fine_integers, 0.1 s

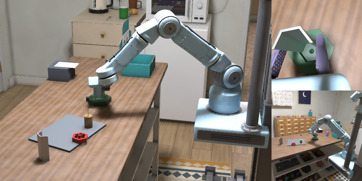R 615 99 945, 29 -77 -56, -94 -35 1, 53. Base. Camera 97 1963 1700, 18 -91 -38, -98 -20 1
61533,9869,94486,19644,-13513,10283,5312,0,0,0

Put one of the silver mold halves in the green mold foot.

61529,9886,94501,19646,-13510,10283,6923,0,0,0
